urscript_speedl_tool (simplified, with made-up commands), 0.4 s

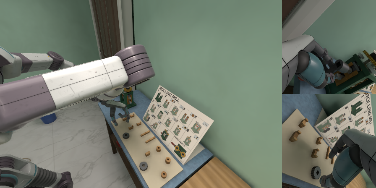R -131 617 597, 22 84 -49, 93 -3 37, 37, tips 22 18 153, 22 95 154, 8 54 93. L -208 641 1026, 52 16 -84, -85 0 -53, 12, tips 21 -40 153, 34 -72 155, 9 -73 155. Camera 721, -1 56 83, 100 1 0

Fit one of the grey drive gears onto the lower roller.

right: speedl(in_tool([0.001, 0.002, 0.055, -0.03, -0.01, -0.01]), a=5)
right: rq_move(204)
right: set_thumb([0.000, 0.021, -0.001])
right: set_index([0.000, -0.010, -0.001])
right: set_middle([0.000, 0.000, -0.003])
left: speedl(in_tool([0.000, 0.000, 0.000, 0.00, 0.00, 0.00]), a=5)
left: rq_move(254)
left: set_thumb([0.000, 0.000, 0.000])
left: set_index([0.000, 0.000, 0.000])
left: set_middle([0.000, 0.000, 0.000])
